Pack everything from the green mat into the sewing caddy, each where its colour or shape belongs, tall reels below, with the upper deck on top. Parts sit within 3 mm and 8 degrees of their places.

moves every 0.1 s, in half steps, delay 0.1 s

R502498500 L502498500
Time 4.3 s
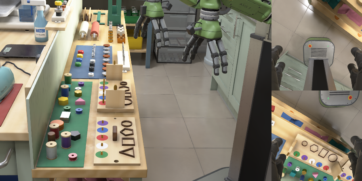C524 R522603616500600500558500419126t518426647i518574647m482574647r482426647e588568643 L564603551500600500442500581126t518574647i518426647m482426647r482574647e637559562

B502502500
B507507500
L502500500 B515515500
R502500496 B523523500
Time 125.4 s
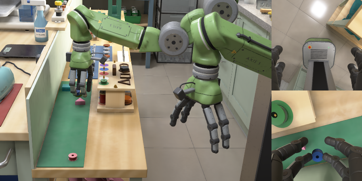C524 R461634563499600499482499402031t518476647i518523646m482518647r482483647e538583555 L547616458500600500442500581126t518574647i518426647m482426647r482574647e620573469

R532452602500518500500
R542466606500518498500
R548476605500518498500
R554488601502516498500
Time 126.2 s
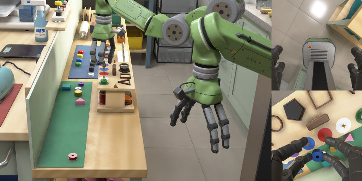C524 R478622602499600499460498408031t518476647i518523646m482518647r482483647e544579568 L547616459500600500442500581126t518574647i518426647m482426647r482574647e620573469

R514502505
hold
hold
hold
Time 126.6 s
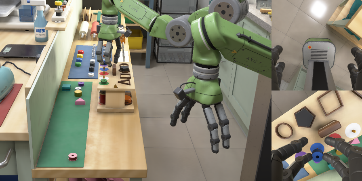C524 R482623605499600499458499409031t518476647i518523646m482518647r482483647e547580568 L547616458500600500442500581126t518574647i518426647m482426647r482574647e620573469

hold
R502504500
R502510500502500498500
R502514498
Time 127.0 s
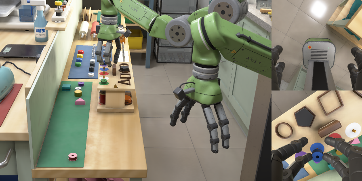C524 R482623605499600499458499409031t518476647i518523646m482518647r482483647e546580568 L547616459500600500442500581126t518574647i518426647m482426647r482574647e620573469

R500512498500500500500
R502514500
R504514502
R504510500
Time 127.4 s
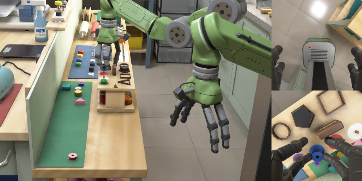C524 R481626605500600499458499409031t518476647i518523646m482518647r482483647e546581568 L547616459500600500442500581126t518574647i518426647m482426647r482574647e620573469

hold
hold
hold
Rm500506500r500492500
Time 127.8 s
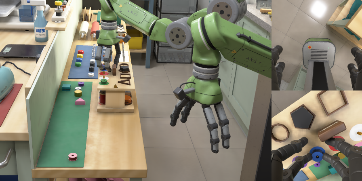C524 R481628605500600499458499409031t518476647i518523646m482518647r482483647e547582568 L547616459500600500442500581126t518574647i518426647m482426647r482574647e620573469

Rm500511500r500489500
Rr500490499
Rm500506500
Rm500499500r500499500
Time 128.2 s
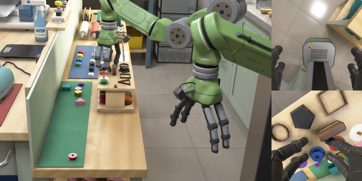C524 R481628605500600499458499409031t518476647i518523646m482528647r482474647e547582568 L547616459500600500442500581126t518574647i518426647m482426647r482574647e620573469

Rm500497500r500502500
Rm500497500
Rm500498500
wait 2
R502478500t500498500i500503501m500501500r500499500
R498460498
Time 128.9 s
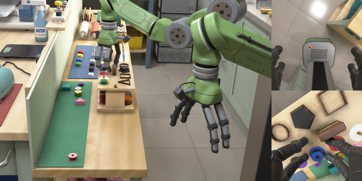C524 R481628605500600499458499409031t518476647i518523646m482525647r482475647e547582568 L547616459500600500442500581126t518574647i518426647m482426647r482574647e620573469

R479456485500496500500i500502500
R456466472500492500500
R434490460500490500500
R421516455500488500500
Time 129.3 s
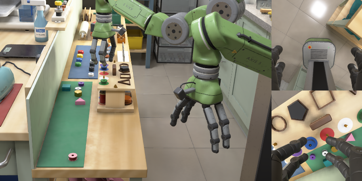C524 R475620601500600500461500408035t518474647i518525647m482526647r482474647e543578568 L547616459500600500442500581126t518574647i518426647m482426647r482574647e620573469

R425544456500486502500
R436562462500486502500
R458580472500488502500
R477582483500488504500
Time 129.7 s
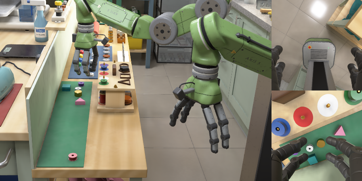C524 R460630593501600499470500405035t518474647i518525646m482526647r482474647e533578567 L547616459500600500442500581126t518574647i518426647m482426647r482574647e620573469

R494574492500492504500
R500556498
R502532500
hold
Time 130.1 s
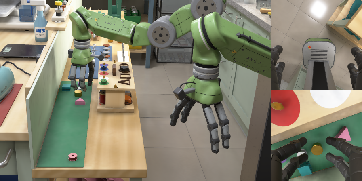C524 R458644592500600500474500403035t518474647i518525646m482526647r482474647e531581566 L547616459500600500442500581126t518574647i518426647m482426647r482574647e621573469

hold
R504498500
R504500500
R504506500
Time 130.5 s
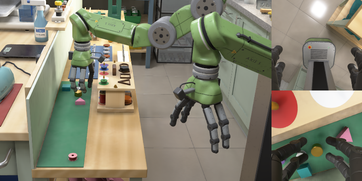C524 R458645592499600500474500403035t518474647i518525646m482526647r482474647e531582566 L547616459500600500442500581126t518574647i518426647m482426647r482574647e620573469

R502514500
R502518500
R502518500
R502514500
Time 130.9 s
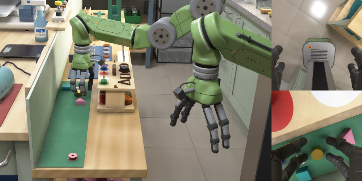C524 R458648592500600500474500404035t518474647i518525646m482526647r482474647e531582566 L547616459500600500442500581126t518574647i518426647m482426647r482574647e620573469

R502510500
hold
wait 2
Rm500492500r500510500
hold
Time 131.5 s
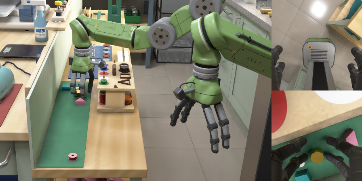C524 R458650592499600500474500403035t518474647i518525646m482526647r482474647e531583566 L547616459500600500442500581126t518574647i518426647m482426647r482574647e620573469

hold
Rm500494499r500506499
Rm500490498r500510498
Rm500487497r500513497
Rm500485495r500515496
Rm500483494r500516495
Rm500482494r500518493
hold
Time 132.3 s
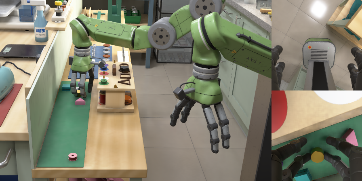C524 R458650592499600500474500403035t518474647i518525646m482521648r482481648e531583566 L547616459500600500442500581126t518574647i518426647m482426647r482574647e620573469

hold
R500480498500496500500
R496458500500492500500
R494428504500484500500
R501410512500476500500
R515402525500472500500
